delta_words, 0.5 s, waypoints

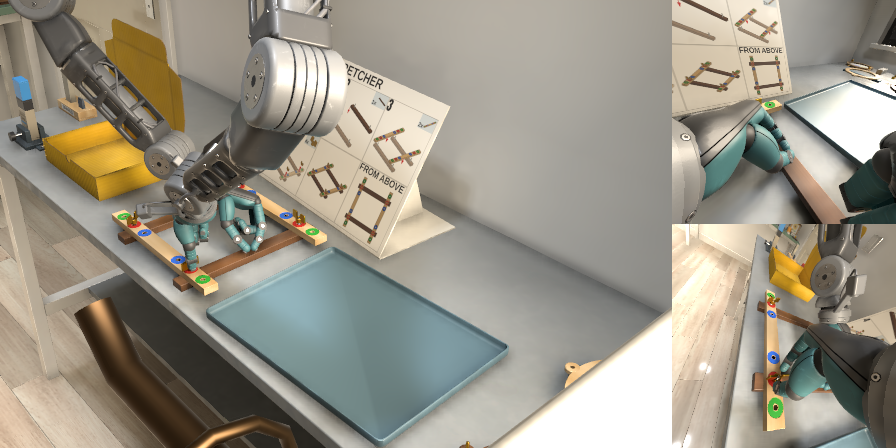R -248 748 1152, 1 100 0, -27 0 96, 9, tips 15 29 124, 15 63 126, 7 43 74, -10 40 66. L -156 775 1233, 23 78 -59, -93 1 -35, 0, tips 19 -39 122, 17 -54 122, 7 -44 73, -10 -41 65. Base. Camera 1599, 0 51 86, 100 0 0

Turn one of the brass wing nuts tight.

R right 0 cw 11 close 2t500502500i500500500m499500500r500500501 L left 5 down 11 near 1 tipaway 1 tipleft 1 open 7t496508502i498492503m500500500r500500500
